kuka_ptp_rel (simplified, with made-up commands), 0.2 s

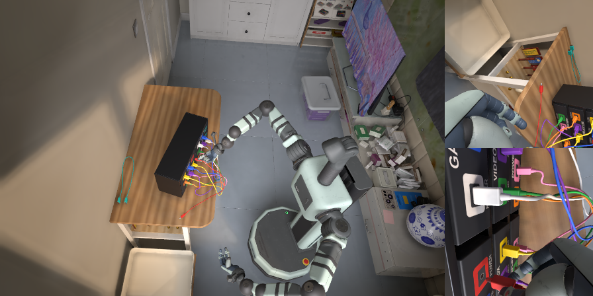R joints 127 76 40 110 34 15 106, 560 -393 185, 98 13 -15, -15 -8 -99, 1, tips 13 30 104, 13 49 105, 6 38 53, -8 36 47. L joints 100 49 40 87 -22 -34 54, 557 135 187, -1 -98 18, -50 16 85, 15, tips 12 -20 105, 13 -59 106, 6 -37 62, -8 -34 55. Torso joints 714. Base. Camera 733 476 1658, -18 -52 -83, -97 25 5

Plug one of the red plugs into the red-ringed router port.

R: PTP_REL {A1 -0.73, A2 -0.36, A3 -0.23, A4 -0.67, A5 -1.18, A6 0.08, A7 -0.13}
R: GRIP(0.0)
L: PTP_REL {A1 0.04, A2 0.02, A3 -0.02, A4 0.06, A5 0.01, A6 0.03, A7 -0.02}
L: GRIP(15.5)
